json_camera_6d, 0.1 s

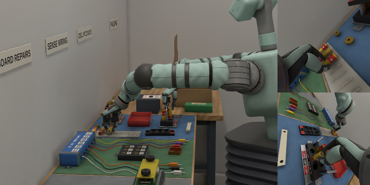R 142 72 2110, 4 99 15, -84 12 -53, 7, tips 13 26 105, 13 53 106, 5 38 54. L -123 156 1974, 1 98 21, 99 1 -13, 6, tips 13 -25 104, 13 -51 105, 5 -36 60. Base. Camera 588, -2 -98 -21
{"right": {"position": [0.142, 0.072, 2.110], "rotation": [0.544, 0.102, -0.833, -0.838, 0.117, -0.533], "gripper": 0.007, "thumb": [0.013, 0.026, 0.105], "index": [0.013, 0.053, 0.106], "middle": [0.005, 0.038, 0.054]}, "left": {"position": [-0.123, 0.156, 1.974], "rotation": [0.127, -0.211, 0.969, 0.992, 0.013, -0.127], "gripper": 0.006, "thumb": [0.013, -0.025, 0.104], "index": [0.013, -0.051, 0.105], "middle": [0.005, -0.036, 0.060]}, "base": [0.000, 0.000, 0.000]}

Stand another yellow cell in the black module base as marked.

{"right": {"position": [0.142, 0.073, 2.110], "rotation": [0.544, 0.102, -0.833, -0.838, 0.116, -0.533], "gripper": 0.009, "thumb": [0.013, 0.025, 0.104], "index": [0.013, 0.054, 0.105], "middle": [0.005, 0.037, 0.055]}, "left": {"position": [-0.116, 0.134, 1.975], "rotation": [0.130, -0.250, 0.959, 0.991, 0.006, -0.133], "gripper": 0.000, "thumb": [0.014, -0.037, 0.101], "index": [0.015, -0.039, 0.101], "middle": [0.005, -0.036, 0.057]}, "base": [0.000, 0.000, 0.000]}
